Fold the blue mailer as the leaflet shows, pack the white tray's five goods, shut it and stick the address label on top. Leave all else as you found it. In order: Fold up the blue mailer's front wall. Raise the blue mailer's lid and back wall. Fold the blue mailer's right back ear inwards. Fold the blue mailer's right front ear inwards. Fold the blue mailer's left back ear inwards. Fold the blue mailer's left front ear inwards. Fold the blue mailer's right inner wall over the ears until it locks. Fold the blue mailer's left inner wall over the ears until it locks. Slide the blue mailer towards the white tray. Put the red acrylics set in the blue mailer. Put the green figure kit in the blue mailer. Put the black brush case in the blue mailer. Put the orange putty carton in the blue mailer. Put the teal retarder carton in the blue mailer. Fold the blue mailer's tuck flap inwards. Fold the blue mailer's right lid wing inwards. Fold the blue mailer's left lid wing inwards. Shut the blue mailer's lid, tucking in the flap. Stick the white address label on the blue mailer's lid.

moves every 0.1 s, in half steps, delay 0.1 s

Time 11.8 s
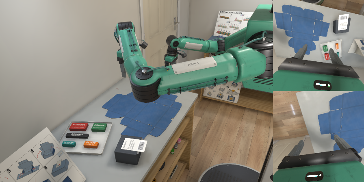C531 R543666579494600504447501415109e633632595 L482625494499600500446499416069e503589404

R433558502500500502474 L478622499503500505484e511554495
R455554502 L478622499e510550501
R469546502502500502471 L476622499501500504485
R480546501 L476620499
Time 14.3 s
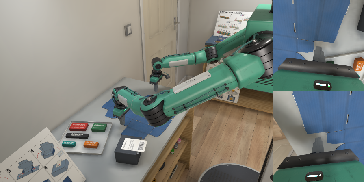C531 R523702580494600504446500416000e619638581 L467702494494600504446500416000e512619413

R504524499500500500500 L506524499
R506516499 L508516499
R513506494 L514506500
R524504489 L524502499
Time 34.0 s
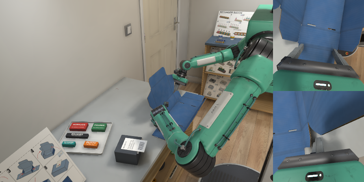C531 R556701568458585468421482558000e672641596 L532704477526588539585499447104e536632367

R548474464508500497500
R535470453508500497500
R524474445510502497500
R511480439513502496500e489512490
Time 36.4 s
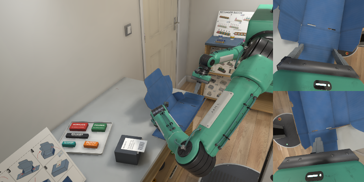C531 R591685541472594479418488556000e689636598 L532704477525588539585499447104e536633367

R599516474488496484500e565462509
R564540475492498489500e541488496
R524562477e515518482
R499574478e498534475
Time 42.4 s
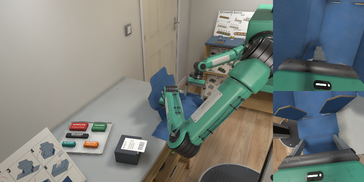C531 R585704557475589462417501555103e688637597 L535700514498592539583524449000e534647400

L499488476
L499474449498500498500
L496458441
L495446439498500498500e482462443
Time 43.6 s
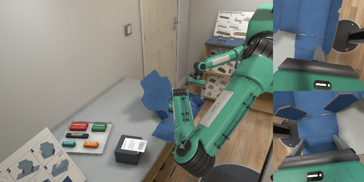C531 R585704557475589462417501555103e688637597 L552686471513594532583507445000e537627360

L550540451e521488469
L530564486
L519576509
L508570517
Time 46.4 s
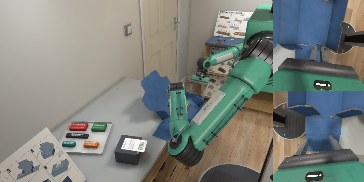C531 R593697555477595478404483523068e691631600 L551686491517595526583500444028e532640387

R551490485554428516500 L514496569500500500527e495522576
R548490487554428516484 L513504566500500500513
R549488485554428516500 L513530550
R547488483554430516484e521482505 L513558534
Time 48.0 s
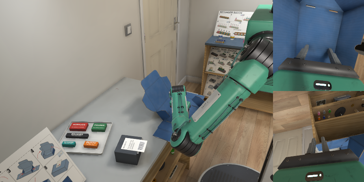C531 R612705552449582526446493416020e703629598 L557704510517595526584500446070e538650403

R487518508 L496518501
R475534519500498500500 L489518505
R468538524e475512502 L483518508
R466532523500498500500 L480518511
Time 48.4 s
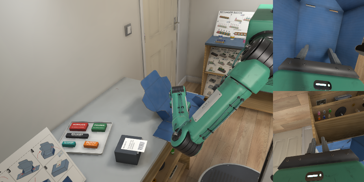C531 R609710555448582526447494415020e700631598 L556704510518595526584499446070e537650404

R462516523 L485518508
R465498521
R480468513491496505500
R493444505482494512500
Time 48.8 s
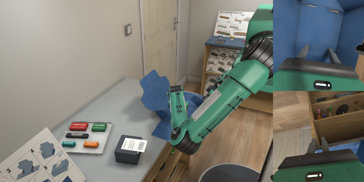C531 R601713559448582525448493415020e697630600 L555704511518595526584499446070e537650405

R498430500477492517500
R493430493475490517500
R486430482473490518500e521442523
R478432473471490520511
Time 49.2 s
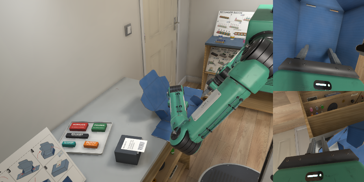C531 R600699558438578508455473415020e703617605 L554704512517595526584499446070e537650405

R471438465473490520500
R463444464477490517523
R454458469
R443466476502502500511
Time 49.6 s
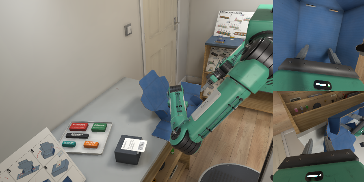C531 R594687552429569490466453419043e702615607 L554704512517595526584499446070e537650405

R441478475511506494500
R443486472514506490500
R449494460509504493500e425554489
R462498458505502497496
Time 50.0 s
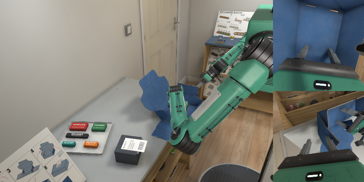C531 R581682546432573497461460417054e687626605 L554704512517595526584499446070e537650405

R496500499500500502500
R532504547493498505482
R548516570489496508500
R549530568489496508488
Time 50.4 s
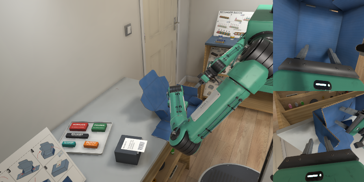C531 R583683549431572495462458418032e695619607 L554704512517595526584499446070e537650405

R544548561500500500500
R537556554514504490500 L499512496
R522538531513504492500 L499490496502502500500
R509514509 L495458493506502499500
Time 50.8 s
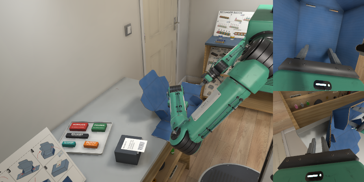C531 R591693562432573497461460417019e701615607 L554704512517595526584499446070e537650405

L489420492520502491500e481474461
L482406485533500481510e483468433
L475418476547500470500e500470405
L470440467556502464516
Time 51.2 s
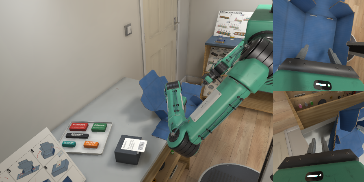C531 R592694563432573498461461417019e702615607 L551689510527587542584500446080e535645391

L463462460562502461500
L462480456562500461509
L466498459556498466500
L471512465544498474500
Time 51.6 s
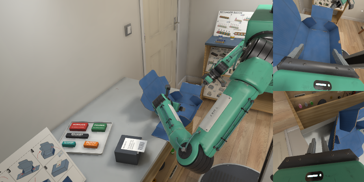C531 R591694562432573498461461417019e702615607 L544682502548551572584499445104e544644372

L484512482526498486500
L495504493
L502500498502500498500
hold
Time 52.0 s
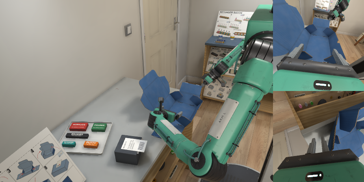C531 R591694562432573498461461417019e702615607 L540683498551534579584501446104e549647371

hold
L505506497500498500500
L509514495
L508518497500498500500
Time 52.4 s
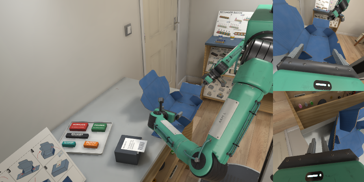C531 R591694562432573498461461417019e702615607 L541684498550534580584501446104e550647371

R498496498498500500506 L507522497
R483482489493496503500 L507526495
R466464483489492508508e480490511 L509528491496500499486
R454460481489492508500 L511532492
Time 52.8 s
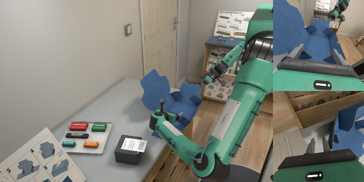C531 R589692561431572494463458417033e699614608 L542684498550532581585502447103e551648371

R450464483491496507510 L511532492494500501480
R450472483498498502500 L509532493
R450476483505502497510 L507530493496500501488
R446480484509504493500 L507532493
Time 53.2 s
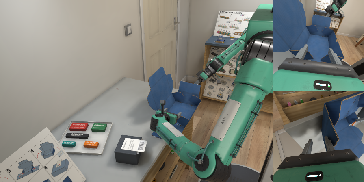C531 R579685558429569489467453418053e691617609 L542686497550532581585501447062e552648370

R449484487511504492500 L507528495496502501488
R469492491509504493500 L507532495
R490496497 L507528497495500503491
L507532497
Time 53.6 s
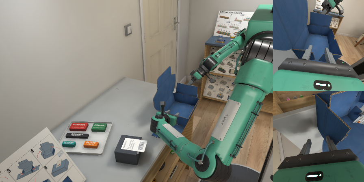C531 R570683555432573496462460416053e682621609 L542688497550532580585501447035e552649371

L506528499496500501492
L507532497
L507528497496500501491
L507530497
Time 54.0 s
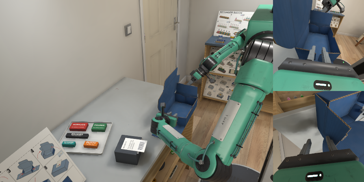C531 R570682555432573496462460416053e682621609 L543691497550533580585501447014e553650372

L506522499496500501497
hold
L506522499496500499497
hold
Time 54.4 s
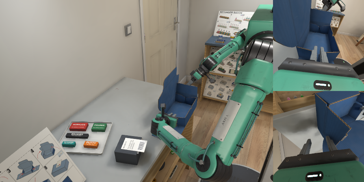C531 R570682555432573496462460416053e682621609 L543691497549532581585501447006e553650372

hold
hold
R481498493506498499503
R465498489511498495500
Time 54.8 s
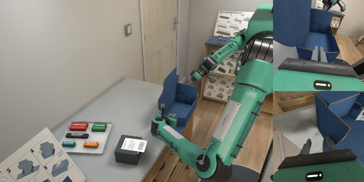C531 R570682555432573496462461416055e681622608 L543691497550532581585501447006e553650372

R465506477511500495500e445526490
R472514470508502497500 L505518497
R479524467506502501500
R481532467506502503491
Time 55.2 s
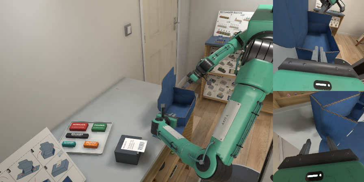C531 R564684551434575501462468414056e672628606 L543692497550532581585501447005e553650372

R484538469508502501500
R488540474513504496482
R495546481522508489500
R499552492533514485491e445544462
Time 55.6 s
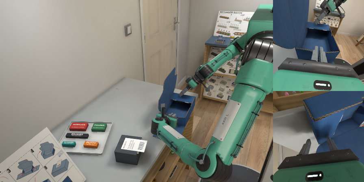C531 R561691545434575508459474412040e666637599 L543691498550532581585501447006e553650372

R492544497539516481500
R488532498542516478500
R493518505539516479500
R501506510535516483500
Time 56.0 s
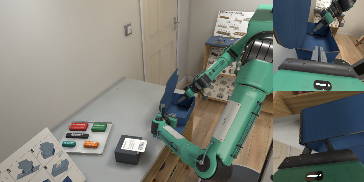C531 R559699545447577536448505415042e651646589 L543691497550532581585501447006e553650372

R505500511522510489496
R505498507507504495490
R503496505498500500490
R504496503493498503490
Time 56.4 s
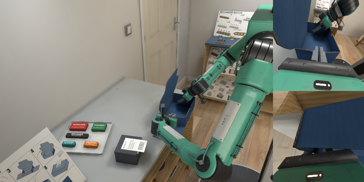C531 R560699547454575548445518419032e649646588 L543692497550532581585501447005e553650372

R504496503491496507490
R502496500487496508490e519486519
R502494502487496508490
R502494502487496506492
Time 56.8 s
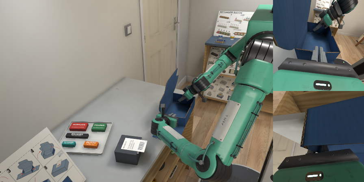C531 R561698547449576539447508415015e653644592 L543692497550532581585501447005e553650372

R503496505491498507493
R503498507495500505494
R499498510500502502495
R499498510500504502497
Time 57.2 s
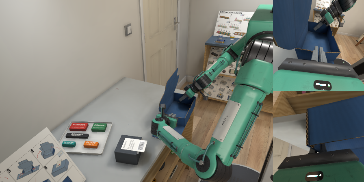C531 R561698546445577532451500413009e656642593 L543692497550532581585501447005e553650372

R501506508500504502500
R501514508
R501522508
R501528508
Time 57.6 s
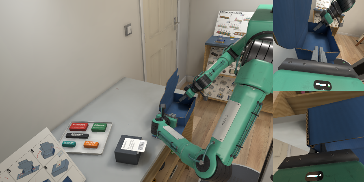C531 R561699546444577531451499413009e657643593 L543692497549532581585501447005e553650372

R501530508
R501530508502504498505
hold
R501524508502506498500
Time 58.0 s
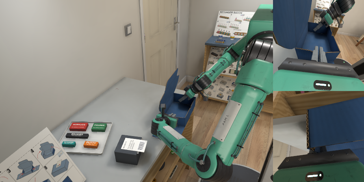C531 R561700546443577531452499412009e657643593 L543692497549532581585501447005e553650372

hold
hold
R499530504
R497536504
R499536506509506495500
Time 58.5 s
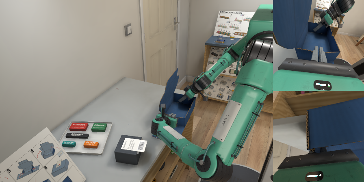C531 R561701546444577530451499413009e657643593 L543692497549532581585501447005e553650372

R501536508515506494515e480514483
R501534508515506494506
hold
hold
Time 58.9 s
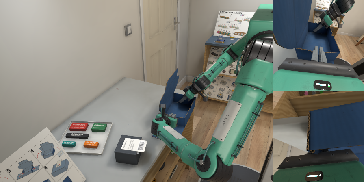C531 R561701547448579533452505412016e655643593 L543692497549532581585501447005e553650372

R497526506507506505500
R495516503503506508500
R494504501498506512500
R494496501498506512500
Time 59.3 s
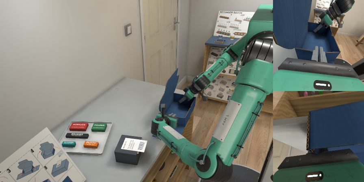C531 R561701546447579531451501413015e656643593 L543692497549532581585501447005e553650372

R494490501
R495492503
hold
hold
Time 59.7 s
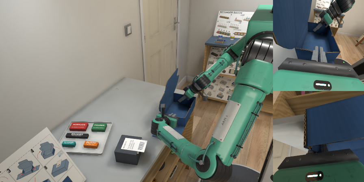C531 R560700546445577532449499414016e656643593 L543692497550532581585501447005e553650372

R501498504
R503496507
hold
hold
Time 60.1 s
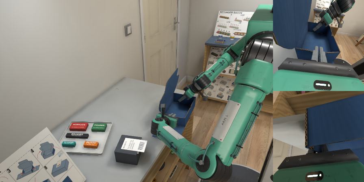C531 R561699547445577532449500414016e657643593 L543692497550532581585501447005e553650372

R502500502502500500484
hold
hold
hold
